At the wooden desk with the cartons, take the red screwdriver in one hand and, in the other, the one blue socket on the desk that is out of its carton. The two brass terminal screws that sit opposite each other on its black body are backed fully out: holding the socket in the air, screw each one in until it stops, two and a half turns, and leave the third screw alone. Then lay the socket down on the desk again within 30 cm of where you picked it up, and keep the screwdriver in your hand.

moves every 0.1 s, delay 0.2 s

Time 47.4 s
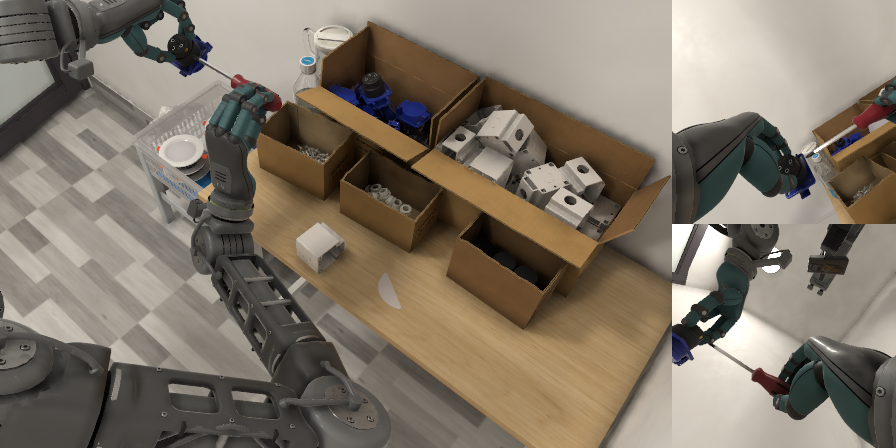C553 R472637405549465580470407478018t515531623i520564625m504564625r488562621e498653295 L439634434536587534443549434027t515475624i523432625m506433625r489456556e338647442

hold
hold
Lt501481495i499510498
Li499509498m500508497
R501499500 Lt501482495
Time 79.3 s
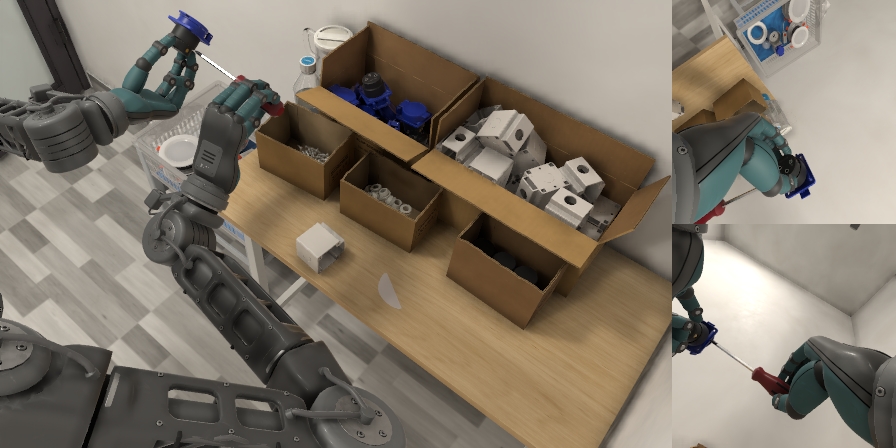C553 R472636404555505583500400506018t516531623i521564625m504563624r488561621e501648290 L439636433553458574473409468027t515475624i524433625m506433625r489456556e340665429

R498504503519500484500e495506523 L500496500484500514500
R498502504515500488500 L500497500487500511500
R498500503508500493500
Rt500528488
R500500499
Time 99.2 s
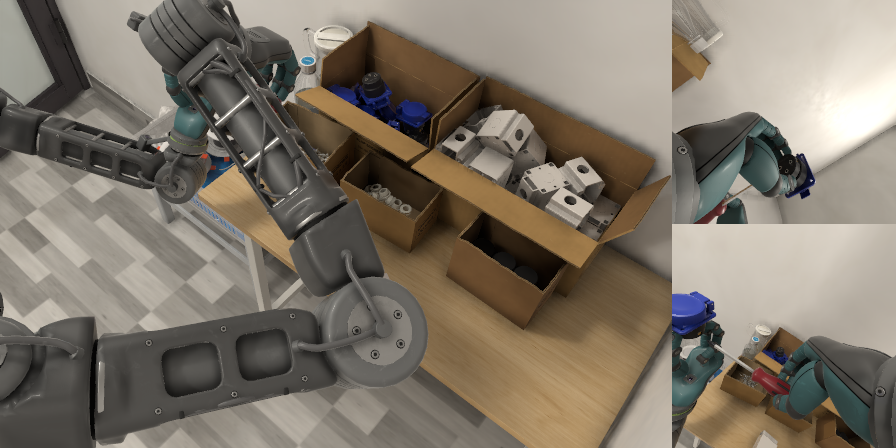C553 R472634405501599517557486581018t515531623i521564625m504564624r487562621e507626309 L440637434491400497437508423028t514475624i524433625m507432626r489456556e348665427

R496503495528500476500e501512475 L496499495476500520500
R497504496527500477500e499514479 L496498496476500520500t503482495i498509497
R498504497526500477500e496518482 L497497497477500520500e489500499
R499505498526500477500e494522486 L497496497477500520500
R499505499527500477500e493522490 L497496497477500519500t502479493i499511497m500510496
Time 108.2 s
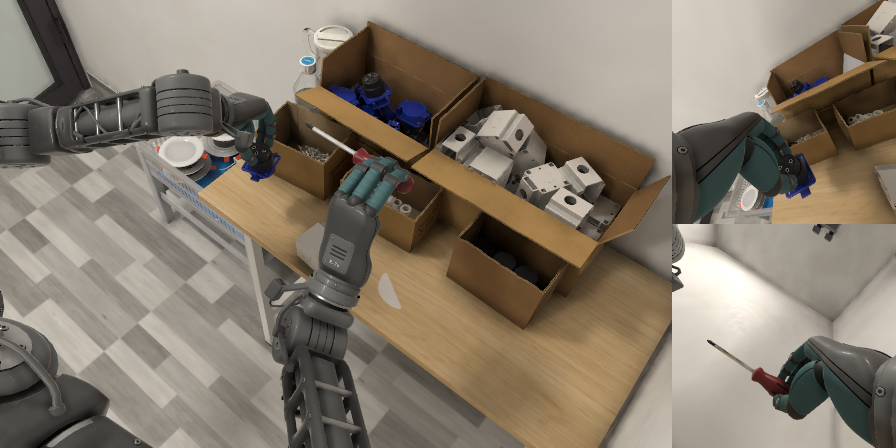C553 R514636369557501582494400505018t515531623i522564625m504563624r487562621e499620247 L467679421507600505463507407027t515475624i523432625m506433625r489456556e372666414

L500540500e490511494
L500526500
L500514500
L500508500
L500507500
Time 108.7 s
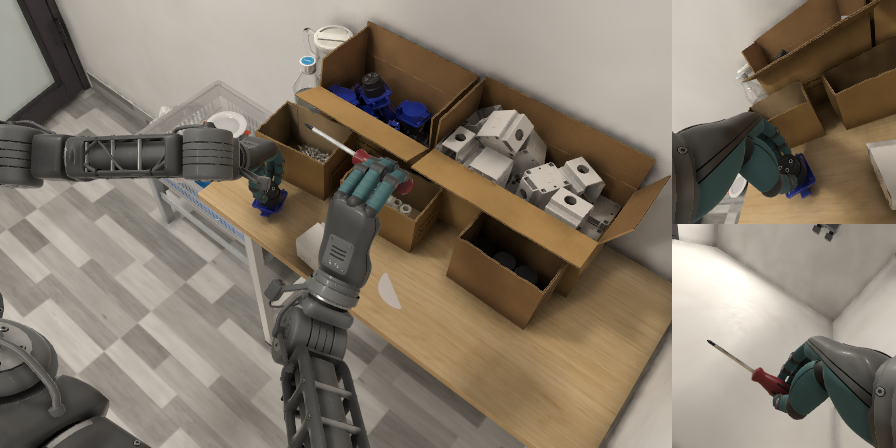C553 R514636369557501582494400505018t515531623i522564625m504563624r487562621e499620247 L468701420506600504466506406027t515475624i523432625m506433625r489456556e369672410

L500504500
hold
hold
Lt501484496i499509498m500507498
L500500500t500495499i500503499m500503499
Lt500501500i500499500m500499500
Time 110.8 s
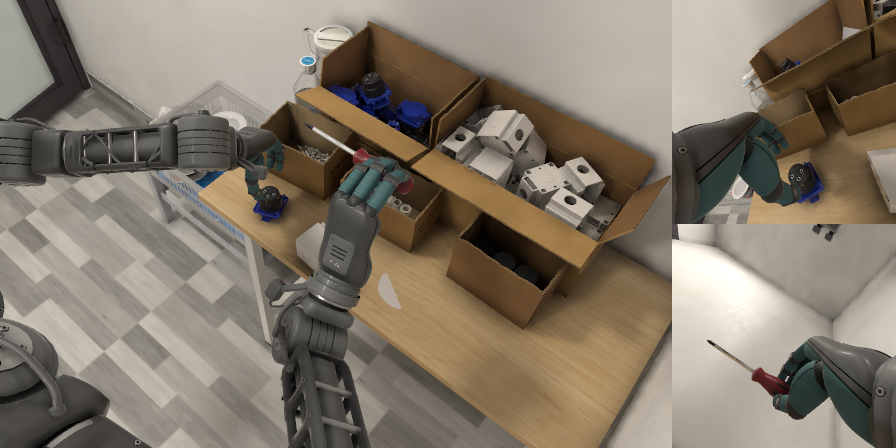C553 R514636369556501583494400505018t515531623i522564625m504563624r487562621e499620247 L468692419506600504466506406056t515489624i524418626m506418625r490460566e370670411

L486462484
L491476489
hold
L500499500
hold
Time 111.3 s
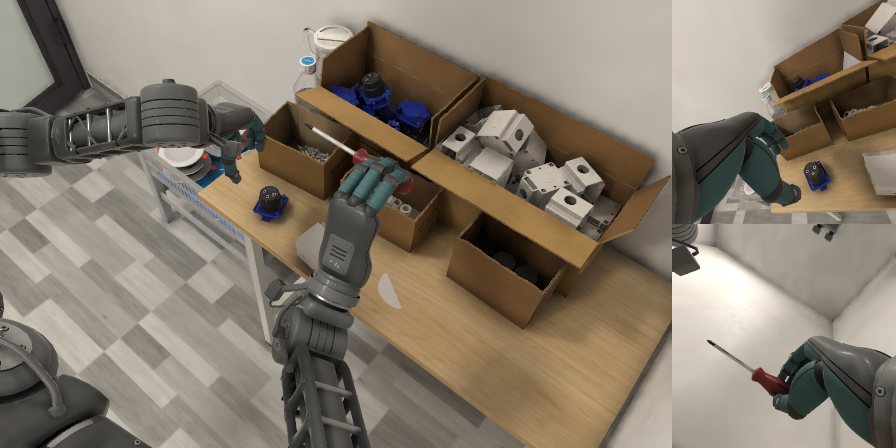C553 R514636369556501583494400505018t515531623i522564625m504563624r487562621e499620247 L462674412506600504466506406056t515489624i524418626m506418625r490460566e373667412

hold
hold
hold
hold
hold
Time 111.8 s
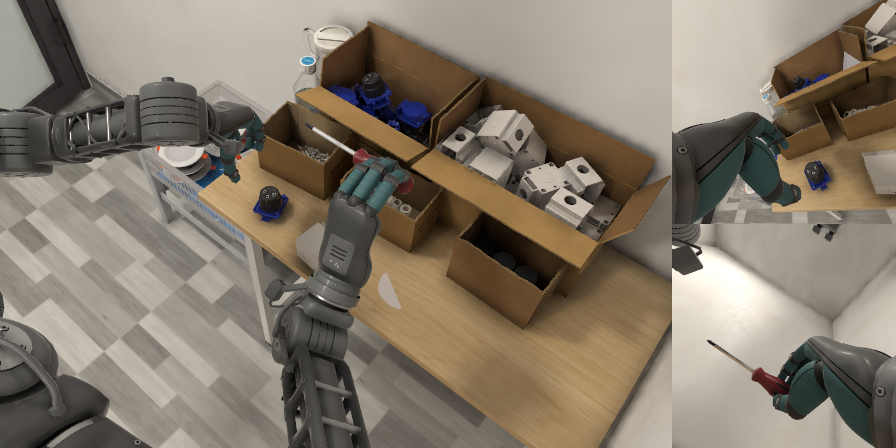C553 R514636369556501583494400505018t515531623i522564625m504563624r487562621e499620247 L462674412506600504466506406056t515489624i524418626m506418625r490460566e373667412

hold
hold
hold
hold
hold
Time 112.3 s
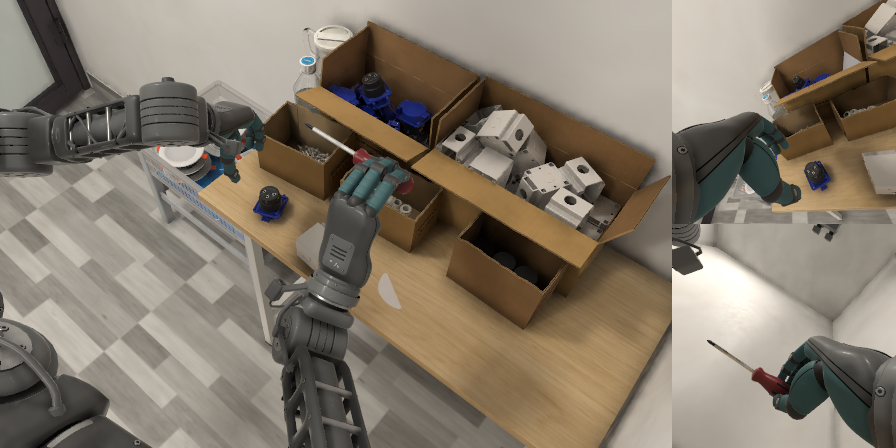C553 R514636369556501583494400505018t515531623i522564625m504563624r487562621e499620247 L462674412506600504466506406056t515489624i524418626m506418625r490460566e373667412

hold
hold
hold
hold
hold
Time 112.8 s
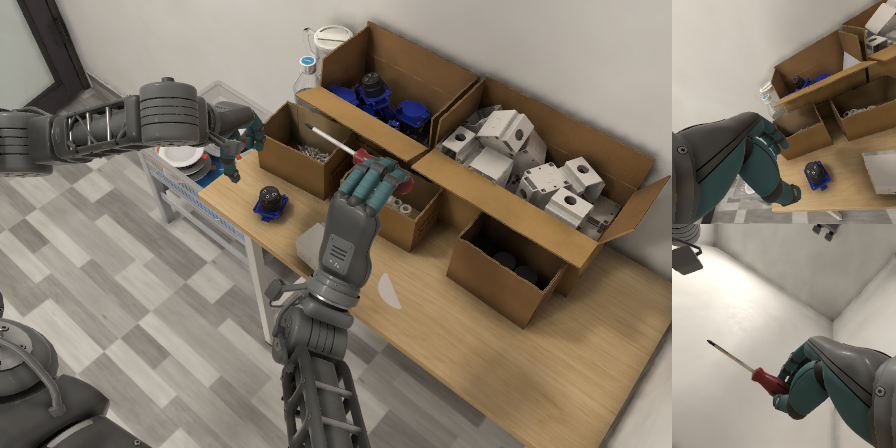C553 R514636369556501583494400505018t515531623i522564625m504563624r487562621e499620247 L462674412506600504466506406056t515489624i524418626m506418625r490460566e373667412

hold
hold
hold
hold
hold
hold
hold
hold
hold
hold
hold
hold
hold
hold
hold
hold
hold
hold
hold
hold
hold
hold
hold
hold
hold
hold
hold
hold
Rt503531486
hold
hold
hold
hold
hold
hold
hold
hold
hold
hold
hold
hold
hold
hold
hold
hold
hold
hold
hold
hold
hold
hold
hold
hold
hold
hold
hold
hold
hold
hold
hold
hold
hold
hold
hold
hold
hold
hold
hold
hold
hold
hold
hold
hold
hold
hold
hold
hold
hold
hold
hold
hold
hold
Rt502530487m500491496r501496499
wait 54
done
